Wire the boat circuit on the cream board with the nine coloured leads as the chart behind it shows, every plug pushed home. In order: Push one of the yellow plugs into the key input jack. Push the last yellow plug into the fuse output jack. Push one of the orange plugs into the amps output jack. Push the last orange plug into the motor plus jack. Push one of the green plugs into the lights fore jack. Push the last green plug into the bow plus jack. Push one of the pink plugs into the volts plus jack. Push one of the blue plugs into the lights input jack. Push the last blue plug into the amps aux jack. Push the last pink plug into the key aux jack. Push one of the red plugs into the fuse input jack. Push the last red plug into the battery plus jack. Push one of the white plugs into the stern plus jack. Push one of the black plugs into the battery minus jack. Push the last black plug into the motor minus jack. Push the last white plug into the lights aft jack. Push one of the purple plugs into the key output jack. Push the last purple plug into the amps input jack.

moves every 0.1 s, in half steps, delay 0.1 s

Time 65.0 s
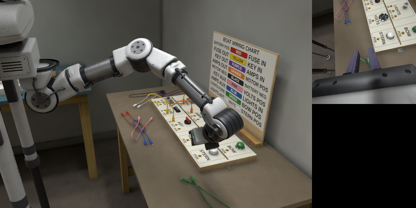C526 R533632445480568570596500528023e487561467

R500552500
R500570500e512536494
R500582500e513544491
R500588500e511546490
R500586500e511550490
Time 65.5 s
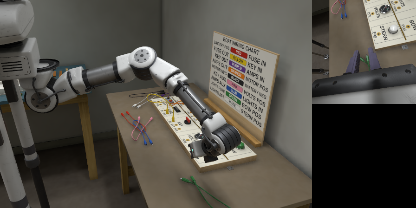C526 R533646445480568570596500528023e489569466

R501576498e509546491
R500564500e508542493
R500546500e504528495
R500528500
R500512500
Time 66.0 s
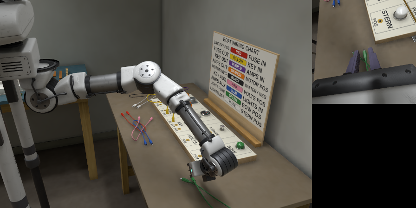C526 R532664445480568570596500528023e492580464

hold
hold
hold
R497506505
R496514513
R493524523500502500500
